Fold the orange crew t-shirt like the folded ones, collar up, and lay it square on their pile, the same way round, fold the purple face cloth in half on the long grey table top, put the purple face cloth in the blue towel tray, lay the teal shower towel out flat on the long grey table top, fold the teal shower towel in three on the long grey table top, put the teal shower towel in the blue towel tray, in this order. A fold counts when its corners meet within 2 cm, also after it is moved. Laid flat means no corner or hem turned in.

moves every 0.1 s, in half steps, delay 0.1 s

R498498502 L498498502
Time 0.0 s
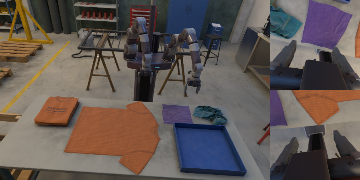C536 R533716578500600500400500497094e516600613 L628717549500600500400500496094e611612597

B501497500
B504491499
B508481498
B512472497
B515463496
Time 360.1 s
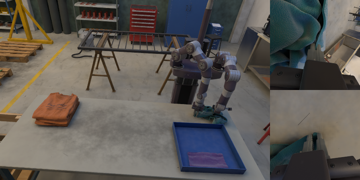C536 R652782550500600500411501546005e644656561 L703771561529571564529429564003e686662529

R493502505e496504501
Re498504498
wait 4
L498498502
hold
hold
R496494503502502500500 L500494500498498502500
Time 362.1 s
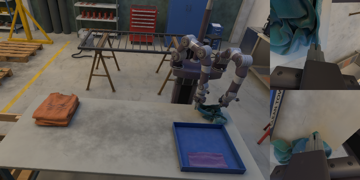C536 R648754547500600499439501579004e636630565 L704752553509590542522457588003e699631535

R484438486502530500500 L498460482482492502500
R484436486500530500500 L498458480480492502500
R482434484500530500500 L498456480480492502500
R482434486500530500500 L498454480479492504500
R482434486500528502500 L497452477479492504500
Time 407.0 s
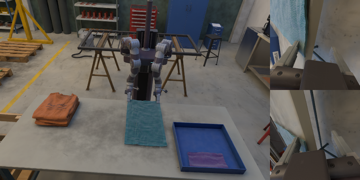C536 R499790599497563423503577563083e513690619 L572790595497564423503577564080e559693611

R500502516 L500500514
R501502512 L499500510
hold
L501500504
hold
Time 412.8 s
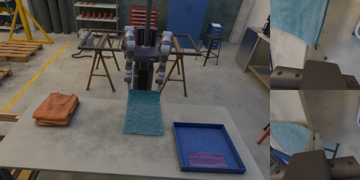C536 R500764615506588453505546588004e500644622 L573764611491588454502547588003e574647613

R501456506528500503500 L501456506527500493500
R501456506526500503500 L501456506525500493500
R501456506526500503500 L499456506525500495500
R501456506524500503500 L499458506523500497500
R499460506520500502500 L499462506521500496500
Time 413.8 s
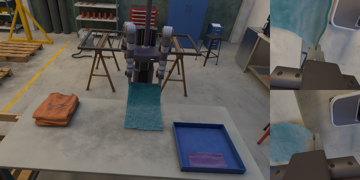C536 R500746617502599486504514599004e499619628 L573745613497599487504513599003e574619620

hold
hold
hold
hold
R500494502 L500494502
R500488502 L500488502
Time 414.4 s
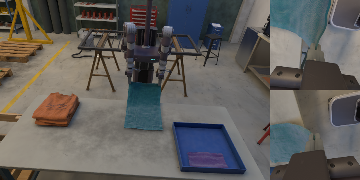C536 R500745617501599488504512599004e499618629 L573745613497599488504512599003e574618620

R500478502 L500478502
R500470500502500500500 L500470500502500498500
R499466492504500500500 L499466490
R500470482506500501500 L498468482504500499500
R499486472506500501500 L499486472506500499500
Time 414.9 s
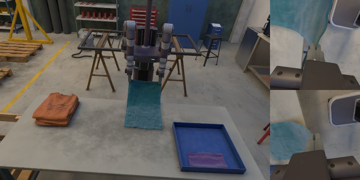C536 R500738616501599489504511599004e498613632 L573738611498599489504512599003e575613624

R498506466506500501500 L500508464506500499500
R498520464506500501500 L500520464506500499500
R498524468 L498524466504500499500
R500524470504500500500 L498524468504500499500
R500522470504500500500 L500522470504498499500
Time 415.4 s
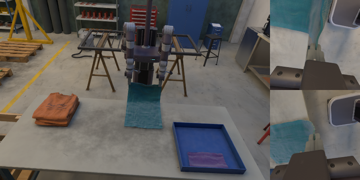C536 R500742606501600494504506600004e497616627 L573741602499600494504506600003e575615620

R500522468504500500500 L500522468504500499500
R498522468504500500500 L498522466504500500500
R498522468506500501500 L498522466504500500500
R498522468 L498522468504500499500
R500522468504500500500 L498524468504500499500
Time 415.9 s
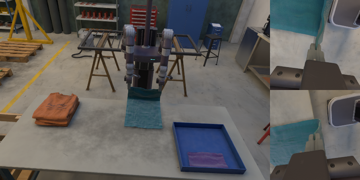C536 R499749597500600499504501600004e497624620 L572748592500600499504501600003e575623614

R500522470504500500500 L498524468504500499500
R500522470504500500500 L500522468504500500500
R500524470504500500500 L500524470504500500500
R500524470506500501500 L500526470504500499500
R498524469506500501500 L500526470504500499500
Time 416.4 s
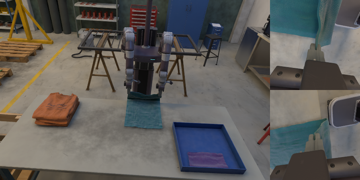C536 R499756587500600504504496600004e497635613 L572756582501600504504496600003e575635607

R497526471504500500500 L498526469504500499500
R499526472504500500500 L497526471504500499500
R499526472504500500500 L499528472504500500500
R499528474506500501500 L499528472504500500500
R499528474 L499528472504500500500
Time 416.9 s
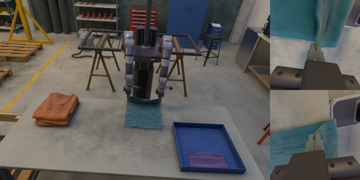C536 R499764579499600509504491600004e497646608 L572764573501600508504492600003e575646603

R499528474504500500500 L499528472504500499500
R499528474 L499530474
R499528474502500498500 L499530476502500500500
R499528478502500498500 L499528478502500500500
R498524482502500500500 L498524480
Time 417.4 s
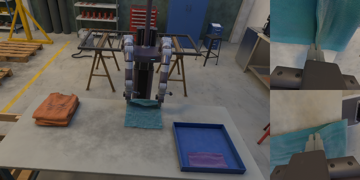C536 R498772572499599512504488599004e496656606 L571771566501599512504488599003e575657601

R499516488 L500516486500500500500
R501508494 L501508494
R500502500
L500498502
hold
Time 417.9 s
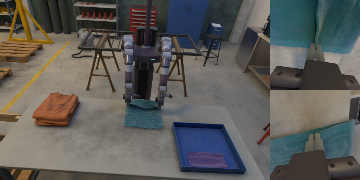C536 R498775569499599512504488599004e496663605 L571775563501599512504488599003e576664601

hold
R500498500 L500498500
R500498496 L499498496
R499498492498500500500 L499498490
R497498488 L499498488498500500500
R498498482 L498500482
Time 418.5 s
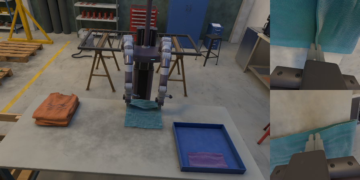C536 R498775567499599511504489599004e496664605 L571775561501599512504488599003e576666600

R498500480 L498502482
R498508484 L498508484
R498514486498500500500 L500514486
R499516494 L499516492
R500514498 L500516498
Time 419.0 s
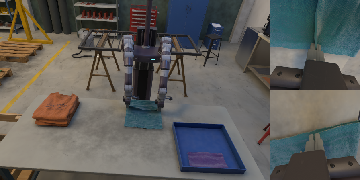C536 R497777562499599511504489599004e496670605 L571777557502599511504489599003e576672601

R500510500 L500510500
R500506502 L500506502
hold
L502506502
hold
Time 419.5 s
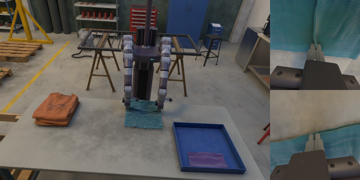C536 R497780562499599510504490599004e495673605 L571779556502599511504489599003e576676601

hold
hold
R502496500 L500502502
R500494498500500500510 L500498500498500500510
R500494496498500500509 L500498498496500501500
R499494494496500500514 L501498494496500501521
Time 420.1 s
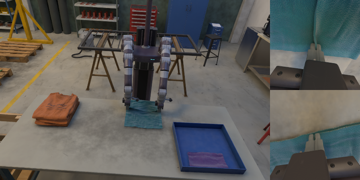C536 R497780561499600510504490599014e495673605 L571779555501599510504490599012e576675601

R499496492496500500500 L501496492496500500500
R499496490496500500513 L499494488494500499508
R500496484494500499500 L498496484492500501500
R499496478490500499504 L498496480492500501504
R499496478490500501500 L501496478492500501500
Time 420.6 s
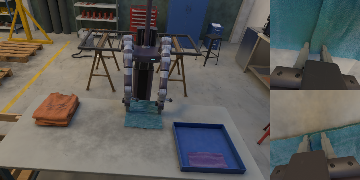C536 R497779557500600505504495600036e495674605 L570779551501600505504495600036e576676601

R498494480490500501500 L501494478490500503500
R500486482488500499500 L500486482488500503500
R499478488486500498506 L499476488486500502506
R499466496484500500500 L499464496484500502500
R499460506484500500500 L500460504484500502500
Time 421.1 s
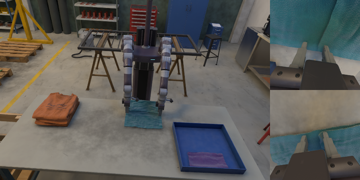C536 R497776552500600494504506600042e495667605 L570775546499600494504506600042e576668600

R501470506 L499470506490500501500
R501488504496500500500
L500498502
L500500502500500500500
hold
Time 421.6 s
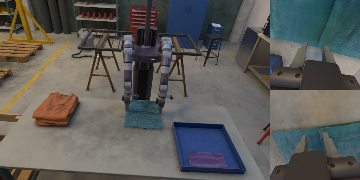C536 R497771552501599487504513599042e495661605 L570771546498599488504512599042e576663600

hold
hold
hold
R499494508 L501496508
R498490514498500500506 L502490516498500500505
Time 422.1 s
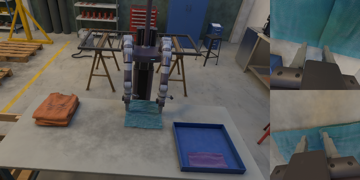C536 R497771552501599488504512599042e495661605 L570771547498599488504512599042e576662600

R499482526496500500500 L505482529494500501500
R500474536492500501509 L505478541492500501505
R500474548490500501500 L506476553492500501500
R501480557488500499504 L505480561490500501504
R501490561486500498500 L504488563486500502500
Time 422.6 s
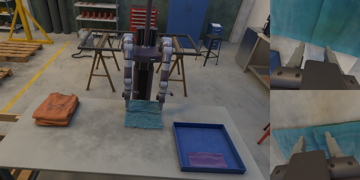C536 R497766561501598481504519598057e495648609 L571766556498598482504519598056e577648603

R501498561484500498503 L502496563484500502504
R503504561482500500500 L502502563484500502500
R503506561480500500504 L502504563481500504504
R503508561478500497500 L502506563477500505500
R503510561476500497505 L503508561475500505504
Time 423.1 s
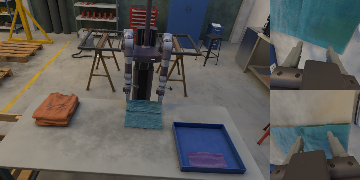C536 R497766577502593464504536593064e496644614 L572766573495594465503535594064e576645607

R501514557474500499500 L501512559473500505500
R502518553470500498504e504548502 L501516557471500505504
R502526549470500496500 L502522553471500505500
R501532542470500496503 L503528545469500504504
R502536534468500500500 L502534532468500502500
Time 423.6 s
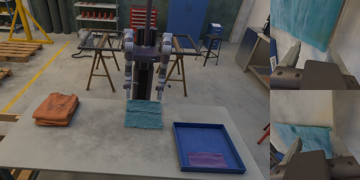C536 R498772592504581442505558581076e497658616 L573771588492582443501557582076e575659610

R503540527469502502500 L502538520470498500500
R502544518473504509500 L501542512472496495500
R501544510478506513506 L500542504475496489506
R500542498487504508500 L501542494485496490500
R499542488 L500542486
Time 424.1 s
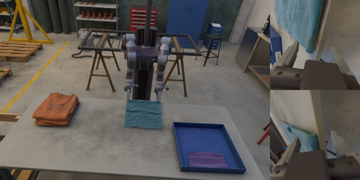C536 R498783597498565424503576565082e504681621 L573783592496565424502576565082e569681615

R499532488 L497532488498500500500
R499518494 L499518494
R500506498 L500506498
R500502502
R500500504 L501500506
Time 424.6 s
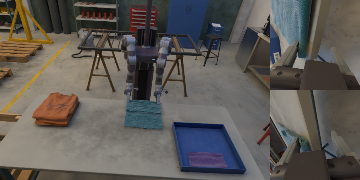C536 R498789594497564423503577564082e503685622 L573789590497564423503577564082e570686616

R501500506 L501500510
R501500510 L501500512
R500500514 L500500514
R500500516 L500500518
R500500516 L502500518
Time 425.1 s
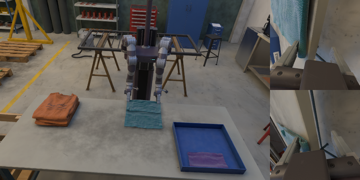C536 R498789596497564423503577564082e504685622 L573789592497564423503577564082e569687617

R502500518 L502500518
R502500518 L500500518
R500500514 L500500516
R501500512 L501500512
R501502510 L501500510
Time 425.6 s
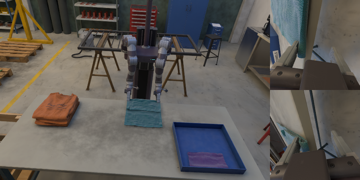C536 R498789599497564423503577564082e505686624 L573789596497564423503577564082e568688618

R501500508
R499500506
L500500504
hold
hold
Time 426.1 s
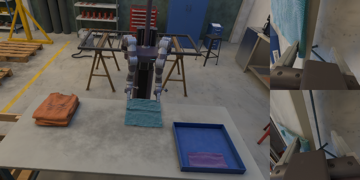C536 R498789601497564423503577564082e505687624 L573789597497564423503577564082e568688618

R502492500500500500496 L500490502502500500496
R504482499500500500480 L500482498502500500480
R503478494 L501478492
R501480490502500500483 L501478488500500500483e500480484
R500478484 L498478484
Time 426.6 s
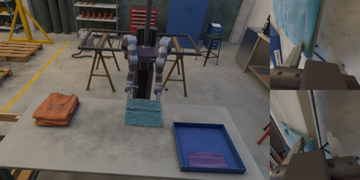C536 R499786600497564423503577564048e506684623 L573785596497564424502576564048e568685617

R498480484500500500486 L498482484500500500486
R499484488 L500482486
R501486492500500500497 L499484492
R500490498500500500490
L500496500
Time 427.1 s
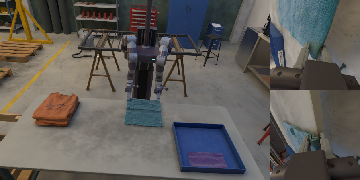C536 R499781596497564423503577564022e505678621 L573781592497565424502576565031e568679614

R500498502500500500509
R500498500500500500496 L500498500500500500488
L500498502
R500498502
hold
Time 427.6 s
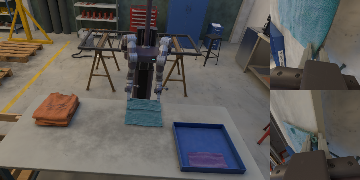C536 R499781596497565424503576564019e505678621 L573781592497565424502576565019e568679614

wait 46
R501500504500500500491 L502498502498500500490
R501502506 L501500506
R501502508500500500493 L501504508500500500493
R499502508500500500493 L499504508500500500495
R499504506 L499504506
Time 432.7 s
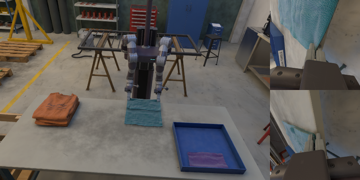C536 R499782597497564424503576564008e505678621 L573781593497564423503577564007e568680614

hold
hold
hold
hold
R499500506 L501502508504500500500
R499496508502500498500 L501498510506502503500
